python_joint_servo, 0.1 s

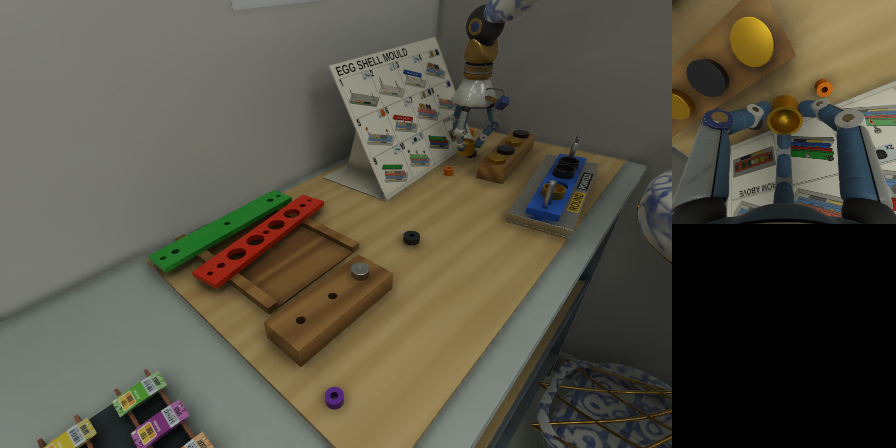R joints -6 44 -10 86 9 50 -42, 591 -6 74, 0 0 -100, 82 58 0, 35, tips 0 -25 147, 23 14 146, -22 13 147. Torso joints 549. Base. Camera 203 824 425, 60 -58 -55, -72 -70 -5
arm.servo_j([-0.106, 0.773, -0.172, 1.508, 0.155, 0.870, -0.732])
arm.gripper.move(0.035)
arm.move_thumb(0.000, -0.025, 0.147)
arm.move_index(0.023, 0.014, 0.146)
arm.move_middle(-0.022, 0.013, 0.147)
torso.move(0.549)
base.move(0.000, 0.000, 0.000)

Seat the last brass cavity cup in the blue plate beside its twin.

arm.servo_j([-0.105, 0.647, -0.144, 1.659, 0.114, 0.841, -0.839])
arm.gripper.move(0.020)
arm.move_thumb(0.000, -0.015, 0.143)
arm.move_index(0.012, 0.008, 0.142)
arm.move_middle(-0.010, 0.006, 0.141)
